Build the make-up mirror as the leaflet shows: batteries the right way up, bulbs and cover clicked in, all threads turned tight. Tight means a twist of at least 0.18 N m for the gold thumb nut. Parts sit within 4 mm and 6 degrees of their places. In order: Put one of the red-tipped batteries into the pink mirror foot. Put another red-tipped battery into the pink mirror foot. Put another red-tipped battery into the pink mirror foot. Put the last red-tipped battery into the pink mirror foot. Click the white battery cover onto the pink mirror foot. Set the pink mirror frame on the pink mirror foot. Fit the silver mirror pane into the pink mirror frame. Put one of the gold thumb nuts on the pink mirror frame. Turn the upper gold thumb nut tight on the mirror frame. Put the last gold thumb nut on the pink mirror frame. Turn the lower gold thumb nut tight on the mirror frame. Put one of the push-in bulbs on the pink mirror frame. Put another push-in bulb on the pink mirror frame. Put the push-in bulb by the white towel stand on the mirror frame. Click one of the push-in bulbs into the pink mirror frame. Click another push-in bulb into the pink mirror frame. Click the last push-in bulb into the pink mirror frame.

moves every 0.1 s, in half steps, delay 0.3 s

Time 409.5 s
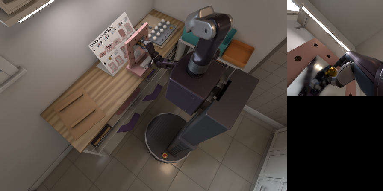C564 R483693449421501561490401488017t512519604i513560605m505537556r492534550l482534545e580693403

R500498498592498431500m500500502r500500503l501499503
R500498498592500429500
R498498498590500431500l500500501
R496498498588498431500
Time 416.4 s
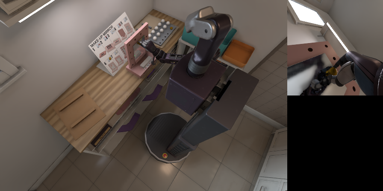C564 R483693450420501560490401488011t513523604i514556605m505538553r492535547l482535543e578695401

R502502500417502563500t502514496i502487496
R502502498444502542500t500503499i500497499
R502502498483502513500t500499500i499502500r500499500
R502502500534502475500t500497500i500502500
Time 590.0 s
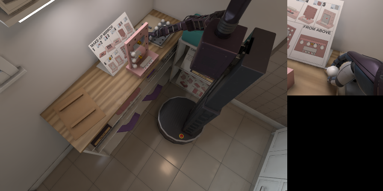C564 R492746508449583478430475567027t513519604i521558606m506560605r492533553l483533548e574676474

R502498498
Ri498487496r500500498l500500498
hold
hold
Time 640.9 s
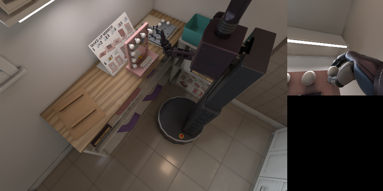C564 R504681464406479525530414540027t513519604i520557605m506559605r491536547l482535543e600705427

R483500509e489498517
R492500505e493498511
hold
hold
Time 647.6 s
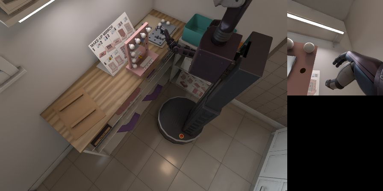C564 R514702487408515535507416553046t513510605i520569605m505569606r492534556l482532550e611712428

R512528579483510466500
R512528579483510468500
R511528581483510468500
R511528581483510466500
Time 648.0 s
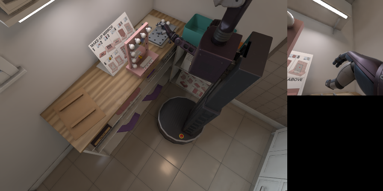C564 R517708504417541538491423563046t513510605i520569605m505569606r492534556l482532550e601715427

R511528581483510466500
R509528581485510467500
R509526581485508467500e470474574
R511526581485508467500e475466578
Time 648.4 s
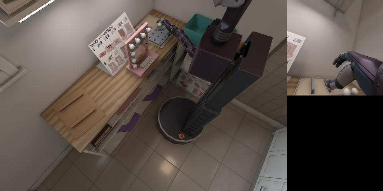C564 R520715522431563536478435573046t513510605i520569605m505569606r492534556l482532550e588714435

R513526583485510467500e470460578
R509528581485510467500
R508536573484508471500
R507542561488508475500
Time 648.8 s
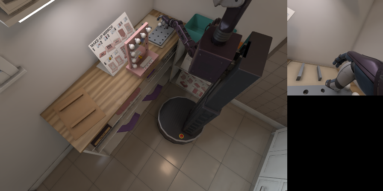C564 R523722540450581531469450581046t513510605i520569605m505569606r492534556l482532550e581707450

R505542537493504483500
R503536512
R502520500500502498500
R500504498
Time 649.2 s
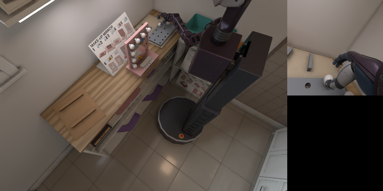C564 R526731554469592524466466588046t513510605i520569605m505569606r492534556l482532550e575697463

hold
hold
hold
hold
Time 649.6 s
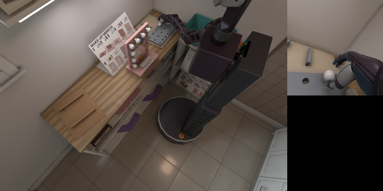C564 R526735555471593524466467588046t513510605i520569605m505569606r492534556l482532550e574697464

R500496496
hold
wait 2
R498510498500498500500
R498522500t500505500i500495500m500495500
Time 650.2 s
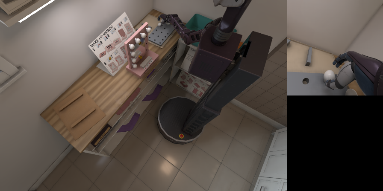C564 R526735555471593524466467588046t513510605i520569605m505569606r492534556l482532550e575697463

R498524500502498498500
R500520498t500505500i500495500m500495500
Rt500504500i500495500m500494500
Rt500504500i500495500m500495500
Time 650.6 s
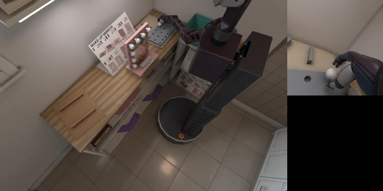C564 R526739555471593524465467587039t513513605i520565605m505565606r492534556l482532550e574696465

R500498498t500504500i500495500m500494500
Rt499500500i500495500m500497500
Rt500504499i500499500m500498499
Rt501512497i499496499m500495498r500500498l500501499
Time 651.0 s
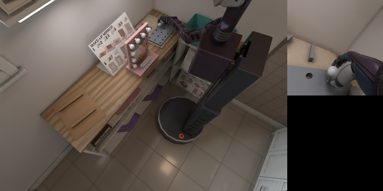C564 R526740555471593524464466587031t513517605i520560605m505560606r492534556l482532550e574696465

Rt502521495i499493498m500491497l500500498
Rt501521494i499491497m500490496r500500497
Rt501521494i499489497m500488496l501500498
R500492498r500500498l501501498
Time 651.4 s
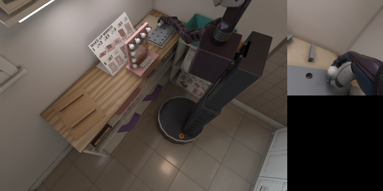C564 R526740555471593524464467587028t513519604i520559605m505559605r492534554l482533549e574696465

R500486498r500500498
R500482496r500500498l500500498
R500480496
R500476498t502521494m499489496r500500498l500500498
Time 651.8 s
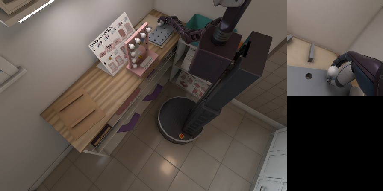C564 R526739555471593524464466587027t513519604i520558605m506559605r492534552l483533546e574696465

R500474498
R500482498
Rr500501498l500501499
hold
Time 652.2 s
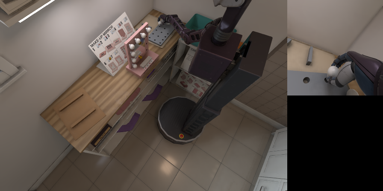C564 R526734555471593524464467587027t513519604i520558605m505559605r492534549l482533544e575696464

hold
R500474494502500502500
R501452486504498502500
R499446464513494507500
R495452441523488512500
